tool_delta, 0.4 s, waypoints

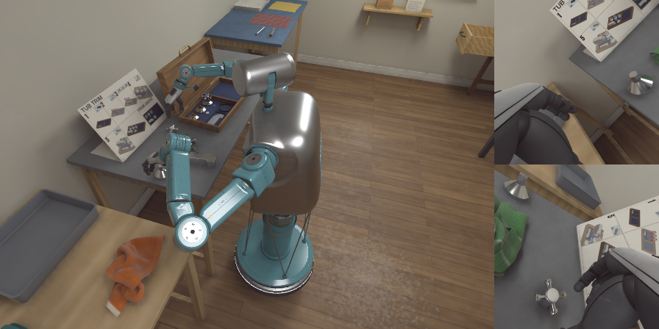R -364 903 1313, 0 100 0, -76 0 -64, 37, tips 15 11 124, 15 82 125, 7 43 74. L -299 802 770, 0 100 0, 92 0 -40, 96, tips 15 12 123, 21 -106 124, 4 -106 125. Base. Camera 1824, 1 69 72, 100 -1 0

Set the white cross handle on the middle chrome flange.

R514536515500500497501t500500500i500500500m500500500 L500500500500500500500 B500500500
